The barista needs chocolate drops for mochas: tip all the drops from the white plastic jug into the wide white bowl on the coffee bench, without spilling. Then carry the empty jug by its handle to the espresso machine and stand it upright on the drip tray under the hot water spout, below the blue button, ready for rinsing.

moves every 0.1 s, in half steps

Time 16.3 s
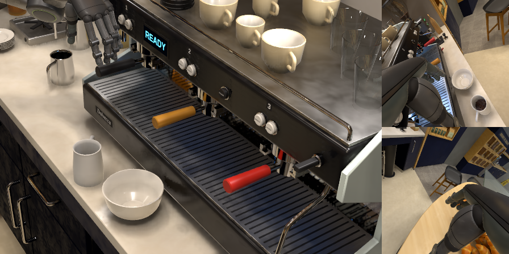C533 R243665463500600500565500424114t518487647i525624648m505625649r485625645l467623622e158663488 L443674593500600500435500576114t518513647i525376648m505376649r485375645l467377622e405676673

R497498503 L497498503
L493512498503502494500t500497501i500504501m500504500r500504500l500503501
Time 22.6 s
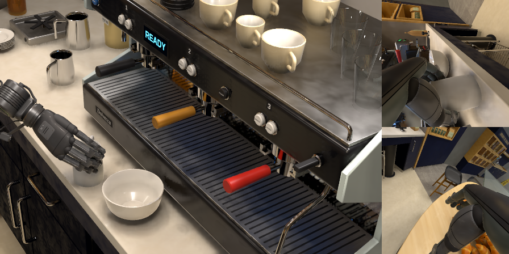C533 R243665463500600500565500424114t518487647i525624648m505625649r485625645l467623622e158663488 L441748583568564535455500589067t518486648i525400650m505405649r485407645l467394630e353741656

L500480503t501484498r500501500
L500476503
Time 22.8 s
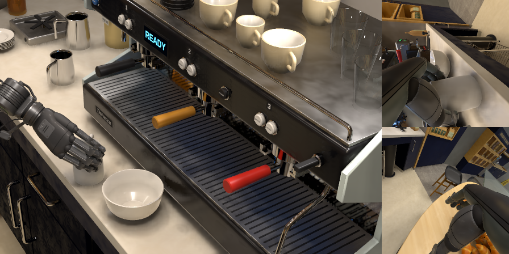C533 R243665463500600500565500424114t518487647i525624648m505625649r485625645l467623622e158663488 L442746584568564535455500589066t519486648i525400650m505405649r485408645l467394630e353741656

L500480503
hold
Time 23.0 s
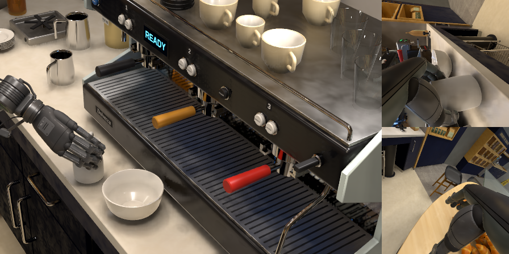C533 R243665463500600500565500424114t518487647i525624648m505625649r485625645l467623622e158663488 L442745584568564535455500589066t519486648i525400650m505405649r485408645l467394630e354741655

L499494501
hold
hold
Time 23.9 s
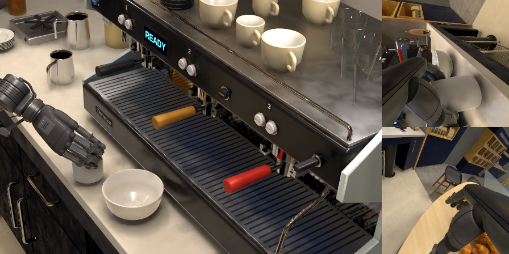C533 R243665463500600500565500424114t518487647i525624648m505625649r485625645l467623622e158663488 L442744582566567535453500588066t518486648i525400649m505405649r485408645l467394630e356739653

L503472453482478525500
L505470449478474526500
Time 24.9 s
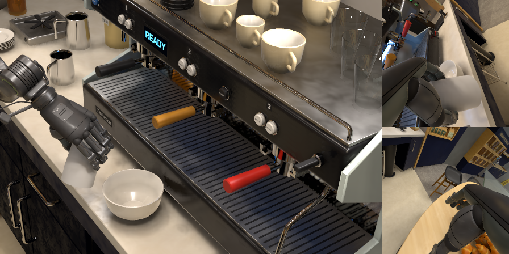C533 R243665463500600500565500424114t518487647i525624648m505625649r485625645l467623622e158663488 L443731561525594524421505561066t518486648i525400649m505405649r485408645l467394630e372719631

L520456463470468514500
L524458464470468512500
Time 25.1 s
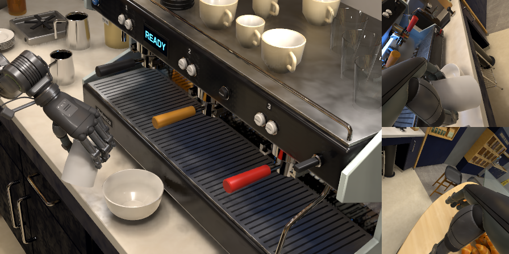C533 R243665463500600500565500424114t518487647i525624648m505625649r485625645l467623622e158663488 L444728558520596519416506555066t518486648i525400649m505405649r485408645l467394630e374714629

L524464464470468512500
L530468464470466509500
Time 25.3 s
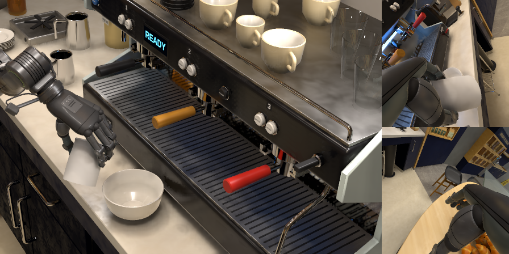C533 R243665463500600500565500424114t518487647i525624648m505625649r485625645l467623622e158663488 L446724554514598511410508543066t518486648i525400649m505405649r485408645l467394630e376711626

L532476464469466507500
L538482462469466505500
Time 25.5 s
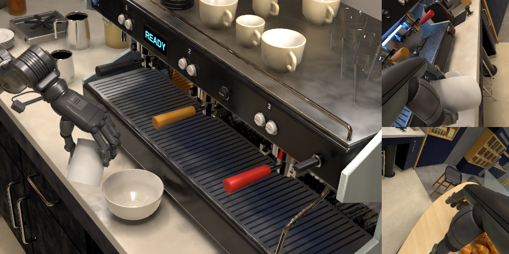C533 R243665463500600500565500424114t518487647i525624648m505625649r485625645l467623622e158663488 L449722550510599503406509533066t518486648i525400649m505405649r485408645l467394630e378707624

L541490462469466505500
L547498462469464502500
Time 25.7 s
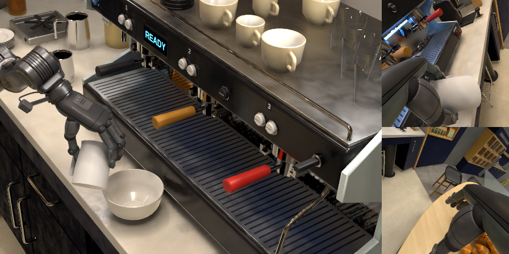C533 R243665463500600500565500424114t518487647i525624648m505625649r485625645l467623622e158663488 L452722546509600495403509523066t518486648i525400649m505405649r485408645l467394630e378704622

L552506462470464500500
L555518462470464498500
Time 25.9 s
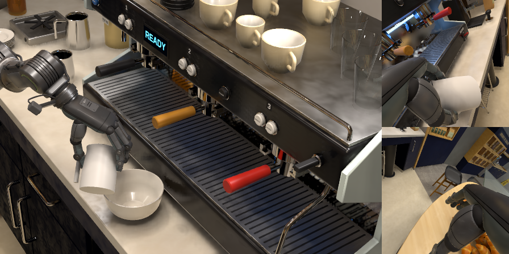C533 R243665463500600500565500424114t518487647i525624648m505625649r485625645l467623622e158663488 L457722542509599488401510511066t518486648i525400649m505405649r485408645l467394630e379701619

L559524464470464498500
L562532467472464496500
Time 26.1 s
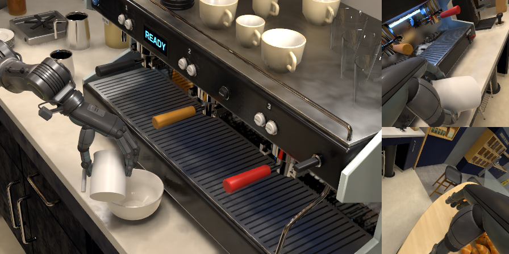C533 R243665463500600500565500424114t518487647i525624648m505625649r485625645l467623622e158663488 L462724538511598481401511500066t518486648i525400649m505405649r485408645l467394630e379698616

L562532473473466495500
L555528479476470492500
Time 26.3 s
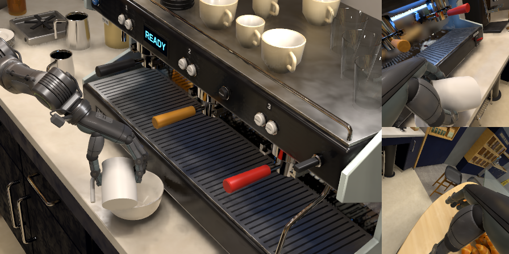C533 R243665463500600500565500424114t518487647i525624648m505625649r485625645l467623622e158663488 L466726536513596476401511492066t517486648i525400649m505405649r485408645l467394630e379694613

L546522488480476494500
L528512495487484495500
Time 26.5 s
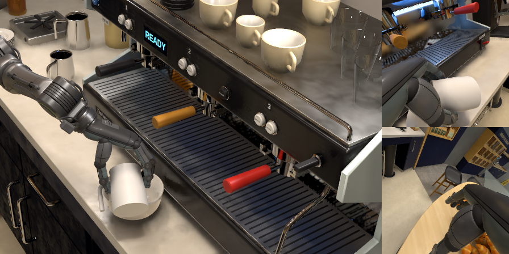C533 R243665463500600500565500424114t518487647i525624648m505625649r485625645l467623622e158662488 L472730533517594470403512481066t517486648i525400649m505405649r485408645l467394630e379690610

hold
hold
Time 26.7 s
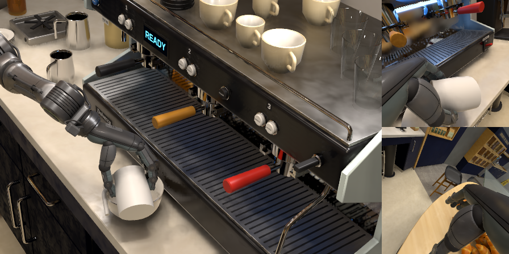C533 R243665463500600500565500424114t518487647i525624648m505625649r485625645l467623622e158662488 L474730533518593468403512478066t517486648i525400649m505405649r485408645l467394630e380688609

hold
hold
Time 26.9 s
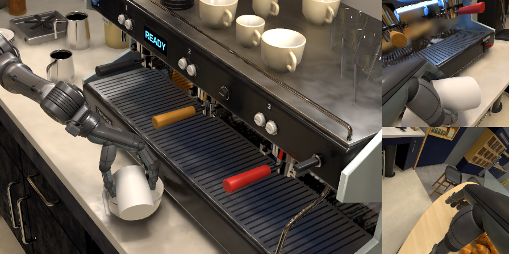C533 R243665463500600500565500424114t518487647i525624648m505625649r485625645l467623622e158662488 L474730533519593468403512477066t517486648i525400649m505405649r485408645l467394630e379688609

L498496504499500499500
hold
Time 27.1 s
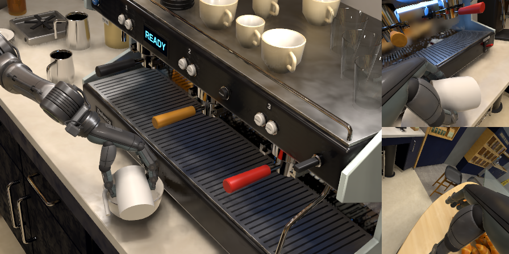C533 R243665463500600500565500424114t518487647i525624648m505625649r485625645l467623622e158662488 L474730533519593468404512477066t517486648i525400649m505405649r485408645l467394630e379689609

hold
Lt502480498m501508498
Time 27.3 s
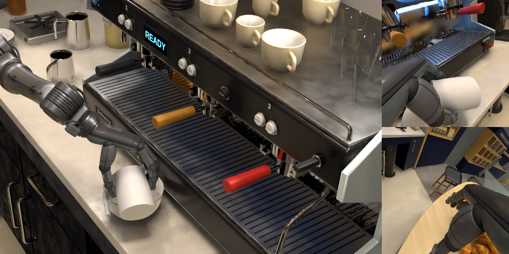C533 R243665463500600500565500424114t518487647i525624648m505625649r485625645l467623622e158662488 L474730533520593468404513477066t517486648i525400649m505405649r485408645l467394630e379689609

hold
hold
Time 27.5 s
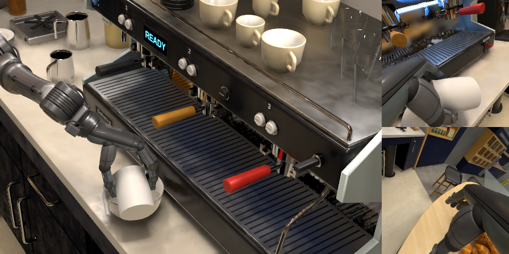C533 R243665463500600500565500424114t518487647i525624648m505625649r485625645l467623622e158662488 L474730533520593468404513477066t518486648i525400649m505405649r485408645l467394630e379689609

hold
hold
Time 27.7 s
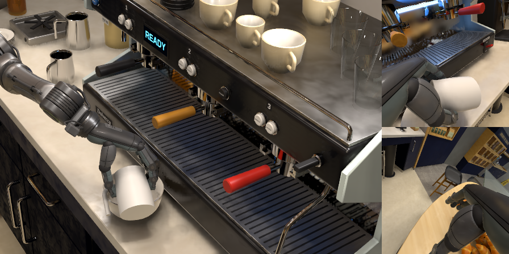C533 R243665463500600500565500424114t518487647i525624648m505625649r485625645l467623622e158662488 L474730533520593468404513477066t518486648i525400649m505405649r485408645l467394630e379689609

hold
L497498511489500497500
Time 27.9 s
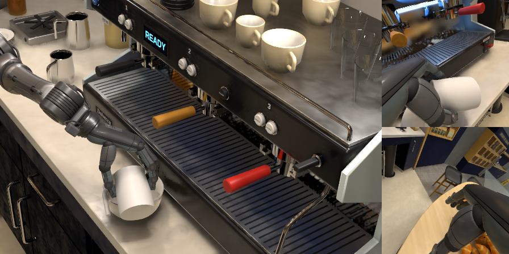C533 R243665463500600500565500424114t518487647i525624648m505625649r485625645l467623622e158662488 L474730533520593468404513477066t518486648i525400649m505405649r485408645l467394630e379689609

L495498515479500492500
L494502522468500489500
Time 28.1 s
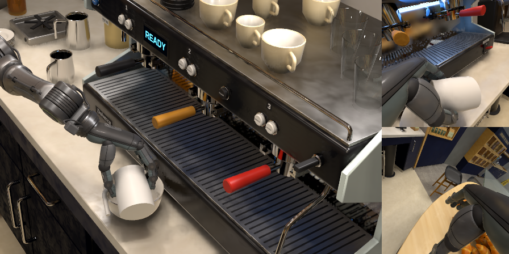C533 R243665463500600500565500424114t518487647i525624648m505625649r485625645l467623622e158662488 L474730533521591464404513476066t518486648i525400649m505405649r485408645l467394630e379693612

L494500522461500487500
L494500522458500487500
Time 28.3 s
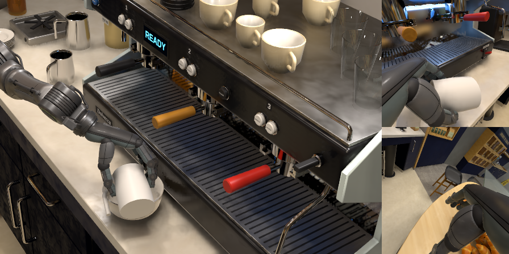C533 R243665463500600500565500424114t518487647i525624648m505625649r485625645l467623622e158662488 L474730534525586455404514475066t518486648i525400649m505405649r485408645l467394630e378701618

L494498520457500489500
L492498518461500490500
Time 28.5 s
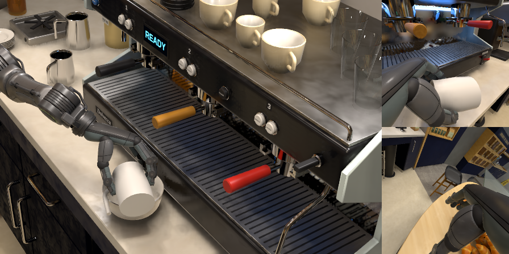C533 R243665463500600500565500424114t518487647i525624648m505625649r485625645l467623622e158662488 L473730535528579445405515473066t518486648i525400649m505405649r485408645l467394630e377707623

L494498517466500490500
L494496517469500490500
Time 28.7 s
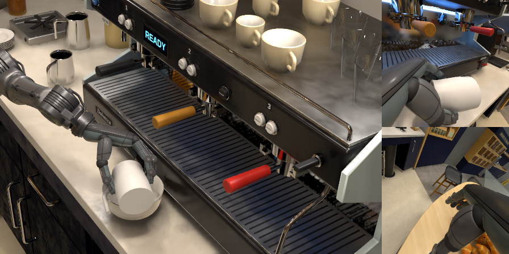C533 R243665463500600500565500424114t518487647i525624648m505625649r485625645l467623622e158663488 L473730536529573439405514471066t518486648i525400649m505405649r485408645l467394630e376711628

L494496517471502492500
L495498518471502492500
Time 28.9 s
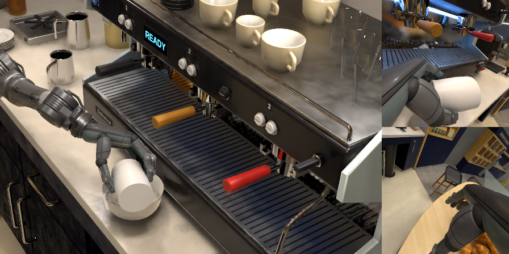C533 R243665463500600500565500424114t518487647i525624648m505625649r485625645l467623622e158663488 L473729537531567433406514470066t518486648i525400649m505405649r485408645l467394630e375715631

L497500517471500492500
L497500517471500492500t503480498m500507499
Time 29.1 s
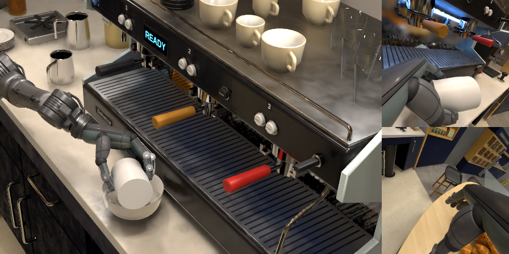C533 R243665463500600500565500424114t518487647i525624648m505625649r485625645l467623622e158663488 L472729537532560427406514470066t518486648i525400649m505405649r485408645l467394630e374718635

L495500515471500492500
L494502517472500490500
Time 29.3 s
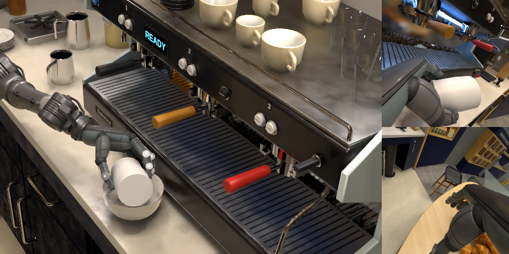C533 R243665463500600500565500424114t518487647i525624648m505625649r485625645l467623622e158663488 L472729539534552421406514468066t519486648i525400649m505405649r485408645l467394630e373720637

L494500517472500490500
L494500517471500492500
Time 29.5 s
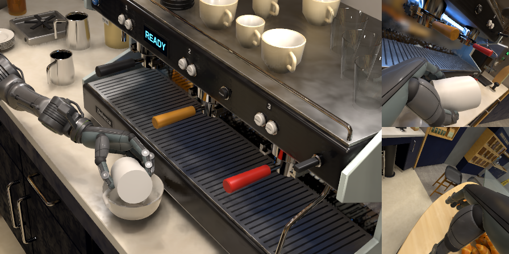C533 R243665463500600500565500424114t518487647i525624648m505625649r485625645l467623622e158663488 L472729540536544418407514467066t519486648i525400649m505405649r485408645l467394630e372722639

L495498515471500492500
L497498517471500492500
